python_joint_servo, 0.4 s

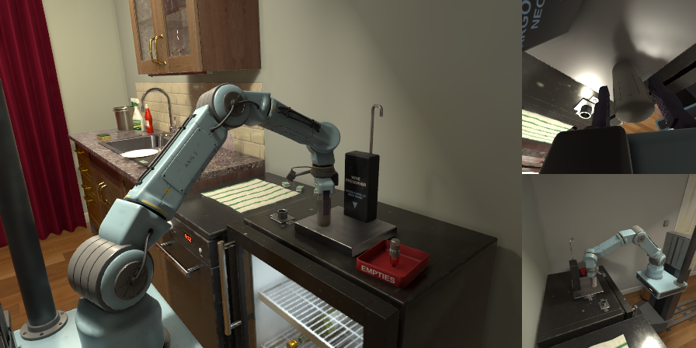R joints -18 46 -22 74 -4 74 12, 671 69 87, 0 -1 -100, -60 -80 0, 51. Torso joints 504. Base. Camera -49 -628 474, 56 78 -28, 80 -59 -4
arm.servo_j([-0.322, 0.801, -0.380, 1.293, -0.067, 1.295, 0.201])
arm.gripper.move(0.051)
torso.move(0.504)
base.move(0.000, 0.000, 0.000)

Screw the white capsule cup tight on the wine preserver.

arm.servo_j([-0.222, 0.725, -0.162, 1.399, -0.214, 1.204, -0.558])
